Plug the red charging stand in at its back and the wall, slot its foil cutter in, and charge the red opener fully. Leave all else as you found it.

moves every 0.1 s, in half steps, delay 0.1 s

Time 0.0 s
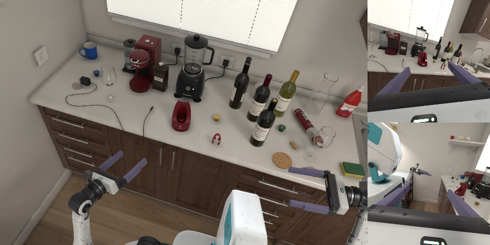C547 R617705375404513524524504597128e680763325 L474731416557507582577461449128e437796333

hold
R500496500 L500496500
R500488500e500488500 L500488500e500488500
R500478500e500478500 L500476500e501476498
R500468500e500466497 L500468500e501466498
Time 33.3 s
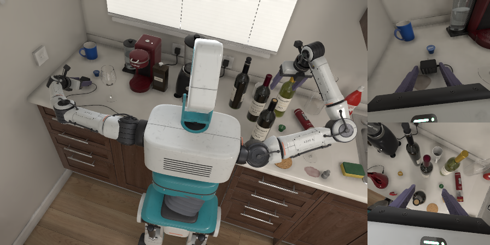C547 R634693492499594534600500502090e662673415 L383768571526557578595499469070e401712455

L498502499500500500460
L500500500500500500460
hold
L500500500499500502460
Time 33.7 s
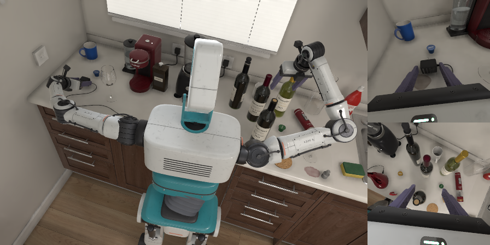C547 R634693492499594534600500502090e662673415 L383769571525557578595499470054e401712454

L500500500500500500490
L500500500500500500490
L500500500500500500490
hold
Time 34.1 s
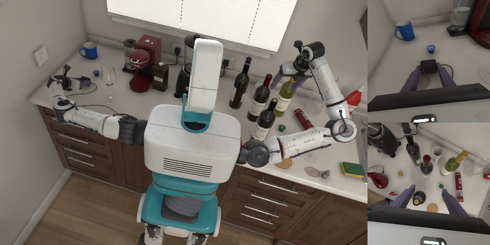C547 R634692492499594534600500502090e662673415 L383768571525557578595499470053e401712454

L498492499
L498482499
L500472500
L502468501
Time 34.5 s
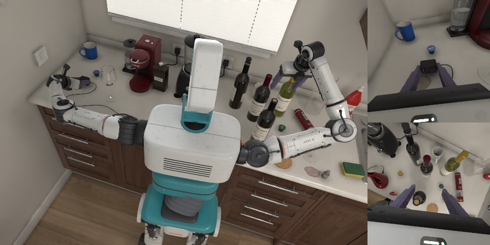C547 R634692492499594534600500502090e662673415 L383765570525557578595499470053e401710453

L500474500
L500484500
L500492500
hold
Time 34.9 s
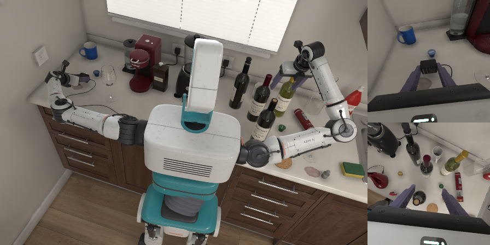C547 R634692492499594534600500502090e662673415 L383761571525557578595499470053e400708453

hold
hold
hold
L505494504503496497500
L509488508505494491500
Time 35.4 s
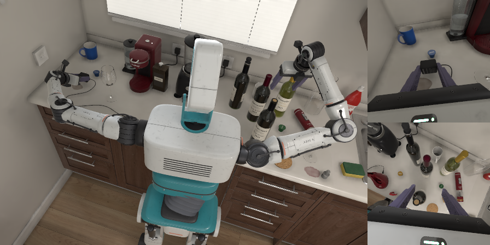C547 R634693492499594534600500502090e662673415 L383761571525556579596499471053e400708452

L517478514507488482500
L520470520510482477500
L520468523511480475500
L517466526512480474500
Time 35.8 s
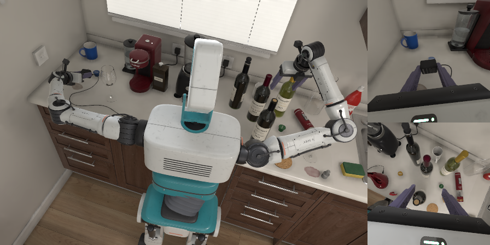C547 R634692492499594534600500502090e662673415 L387755575523547585597485482053e399707449

L510468525512478474500
L506472524511478475500
L502474523511478475500
L497474524512478474500
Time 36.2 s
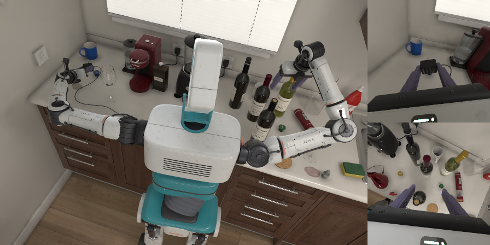C547 R634692492499594534600500502090e662673415 L388749580516535592594467496053e398707448

L492478522512478474500
L489480522512478474500
L482480521512478474500
L477480520511478475500
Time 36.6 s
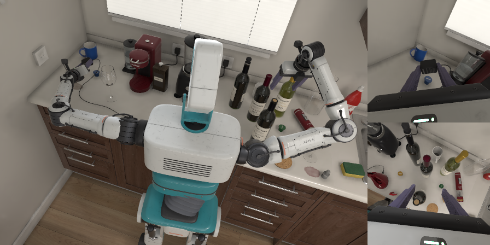C547 R634693492499594534600500502090e662673415 L385744586505523597583445509053e399710449

L473484519513478476500
L469486518514478475500
L466488515512478474500
L463488512513476476500
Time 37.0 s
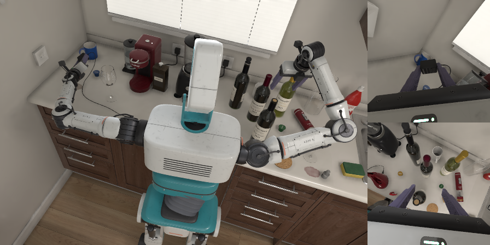C547 R634692492499594534600500502090e662673415 L379741589493515599571431515053e401717451

L460488510513476476500
L457490507514478475500
L455490503514478475500
L455494500515476476500
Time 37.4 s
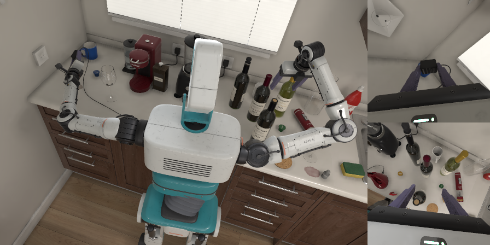C547 R634692492499594534600500502090e662673415 L369739591478508597553417519053e405725453

L453494496515476476500
L451494492515476476500
L454494486515478476500
L456494480515478476500
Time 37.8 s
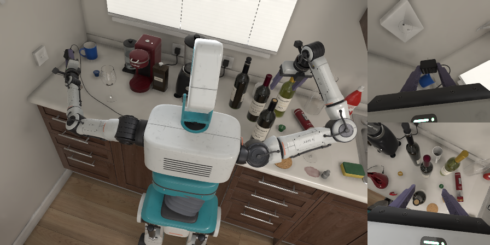C547 R634693492499594534600500502090e662673415 L359738589463503593533407516053e411735456

L459492474515478476500e540548511
L461492469515478476500e545548513
L465492461517478478500e545546510
L472490457517478478500
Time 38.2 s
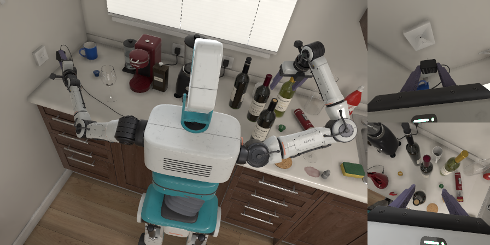C547 R634692492499594534600500502090e662673415 L350736582448501586513401509053e419745458

L477492456514482481500
L483492461512484486500
L490494472509490489500
L495494485505494494500
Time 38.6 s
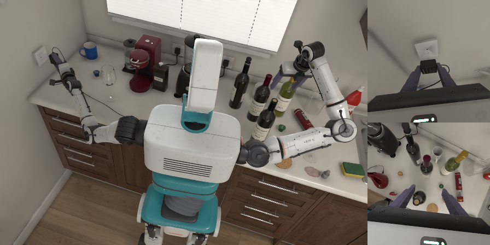C547 R634693492499594534600500502090e663673415 L346735573439501579500400500053e426752457

hold
L500498500
L500498500
hold
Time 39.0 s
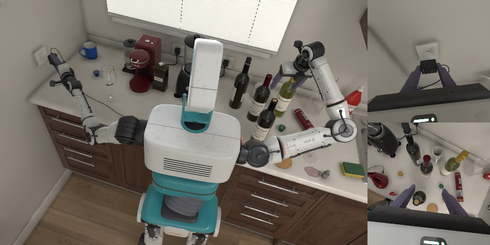C547 R634693492499594534600500502090e663673415 L346735572438500578500400500053e427752458

hold
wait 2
L493500502
L483498504501500498500
L475498505
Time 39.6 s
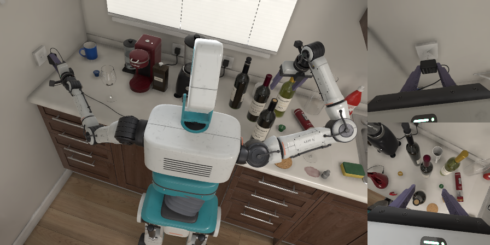C547 R634693492499594534600500502090e663673415 L344735573438500578499400500053e426751458

L475498505
L479498503
L485498502
L489498504
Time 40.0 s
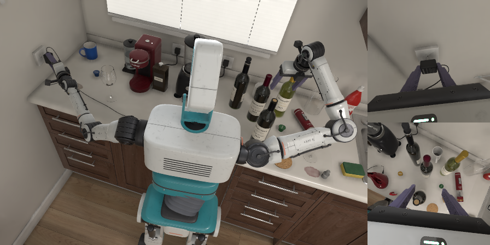C547 R634693492499594534600500502090e663673415 L339735574438500578499400500053e423747459

L490500505
L492500506
L492500509
L489498509
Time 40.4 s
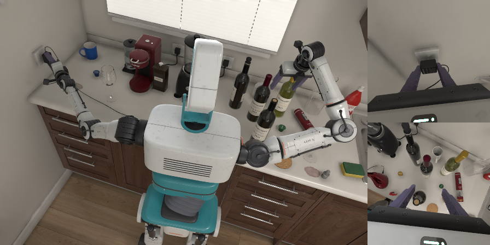C547 R634692492499594534600500502090e663673415 L337735575438501578499400500053e422745461

L486500507500500500500
L489500506
R499500502
L496500505
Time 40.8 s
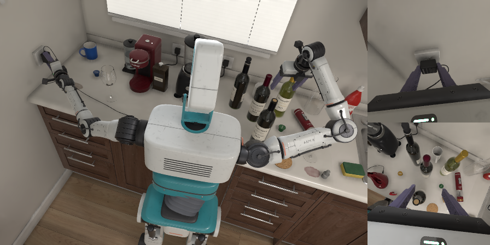C547 R634692492499594534600500502090e663673415 L336735575438501578499400500053e421743462

hold
hold
hold
L489498506500498500500
L479498508
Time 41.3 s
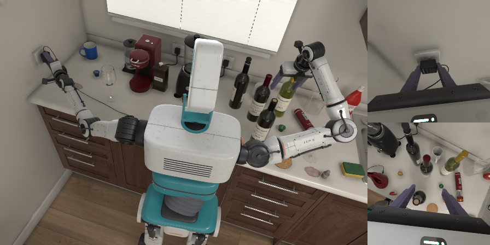C547 R635693492499594534600500502090e663673415 L335735575437501578498400500053e421743462

L468498512500496500500
L461500514
L468498512
L471498512
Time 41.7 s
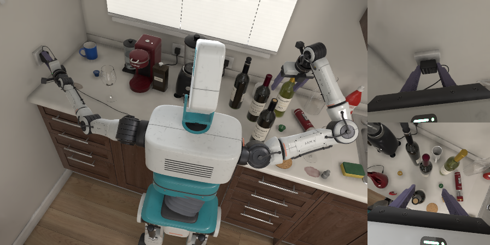C547 R636693491499594534600500502090e663673415 L334735576437501578498400500053e421740464

L482498508
L493498505502500501500
L502498501502502501500
L507498498
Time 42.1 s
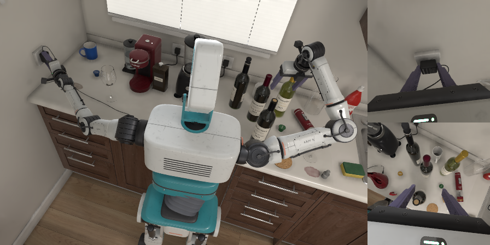C547 R634693492499594534600500502090e662673415 L334735576437501578499400500053e421742463

L508498499
L507498498500502500500
L510498498
R503500500
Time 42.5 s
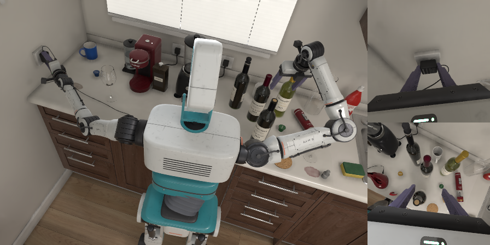C547 R634693492500594534600500502090e662673415 L334735576437501578498400500053e420742463

L510498498
L508498497
R501502498
hold
hold
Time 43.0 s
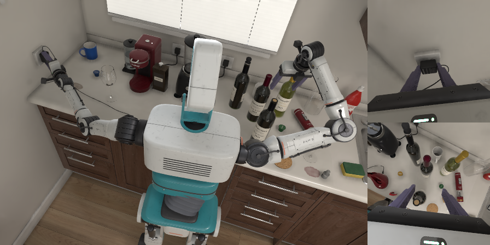C547 R634693492500594534600500502090e663673415 L334735576437501578498400500053e420742463

L506498500
L503500500500502500522
L502500501
hold
L500500500
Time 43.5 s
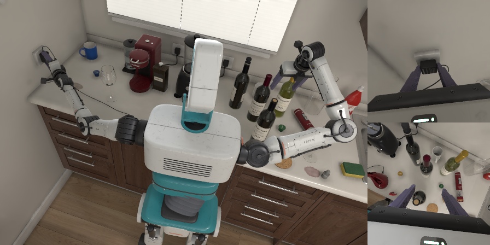C547 R635693492499594534600500502090e663673415 L334735576438501578498400500073e420741463

hold
hold
hold
L511500488
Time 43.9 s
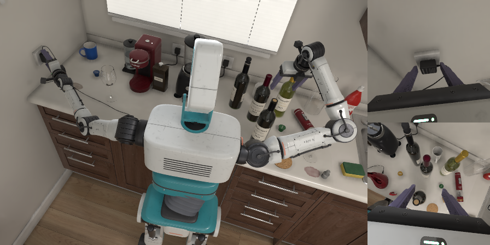C547 R634693492499594534600500502090e663673415 L334735576438501578498400500075e420741462

L525498474
L543492460
L559480453
L572464460498504496500e515542452
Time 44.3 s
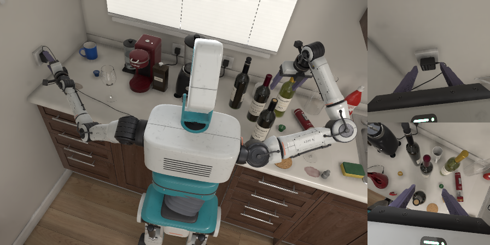C547 R634693492499594534600500502090e663673415 L341733569438501578498400501075e422751453

L580452472494508492497e497518460
L587446486491514486500e477492469
L590444497488520484500e463474481
L594444499485522481500
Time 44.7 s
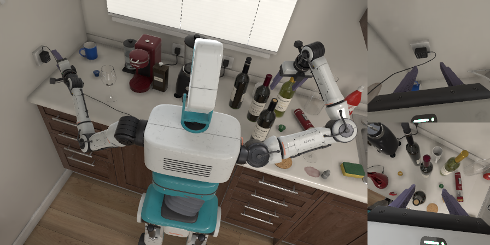C547 R634693492499594534600500502090e663673415 L360722564444510583491401506075e419751446

L598448498485524481494
L599452493483526483500
L599456490483526483500
L603458486483526483500
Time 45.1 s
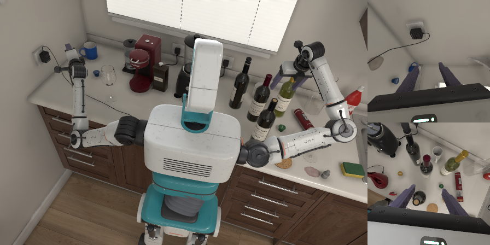C547 R634693492499594534600500502090e663673415 L381711562462526589480404520067e411742447

L605464483482526484495e482456524
L608470480482526484500e486458525
L606474476482526484500e487458524
R500500500 L607480471481526486500e487460521
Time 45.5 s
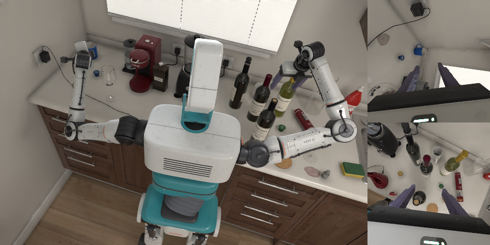C547 R634693492500594534600500502090e663673415 L404704558483542589474411537062e408733451

L608486467481526486495e492460525
L608492464481526489500
L607498463481526489500
L605504459481526489500
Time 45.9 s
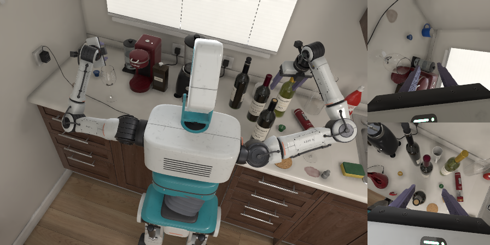C547 R634693492499594534600500502090e663673415 L428702551503555584475419554057e406726456

L605506456481526491496
L606510455482524493500e497474513
L605514453482522493500e497472513
L602518451480522493500e497470513
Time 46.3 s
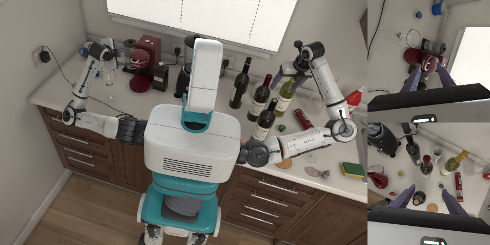C547 R634693492500594534600500502090e663673415 L451704541521565573482429568053e406720460

L599522451481522494500e501476514
L597524449481520494500e504478517
L599526448481520494497e516490530
L596528448483520496500e522492535
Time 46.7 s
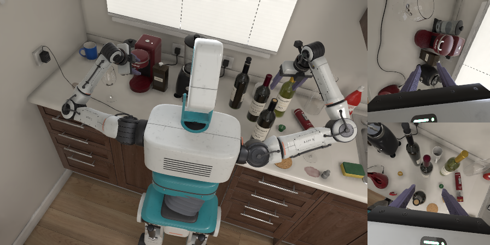C547 R634693492500594534600500502090e663673415 L473710530533573559490440580053e408716465

L596530448481518497500e521492537
L594530447481516497500e530496542
L593532445481516497500e535492542
L591534447481516497500e538498541
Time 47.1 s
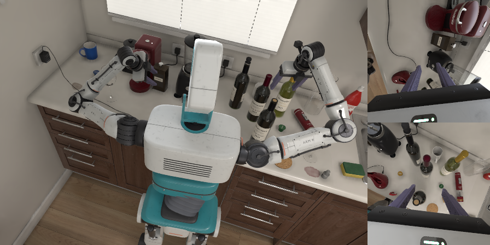C547 R634692492500594534600500502090e662673415 L497718517542581542502454589050e415714474

L589536447483514498500
L590536446482514500500
L590536446482514500500e557502544
L589536447482514500500e552496538
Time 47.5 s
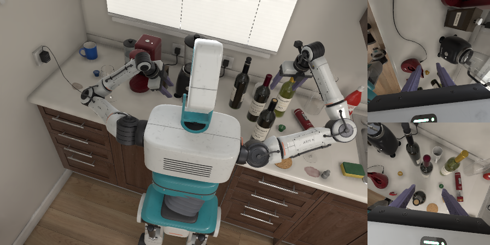C547 R635693492500594534600500502090e662673415 L517726505546585526511466593050e427715484

L587536446482512500500e561504537
L587536446483510498500
L587538446482510500500
L587538446482510500500
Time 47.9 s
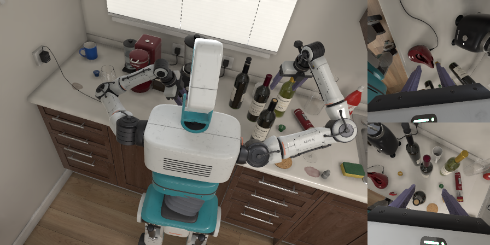C547 R634693492500594534600500502090e663673415 L534733494547588512518478596050e443717492

L586536447483510501500
L584536449483510501500
L582536449483508501500
L571530455484506500500
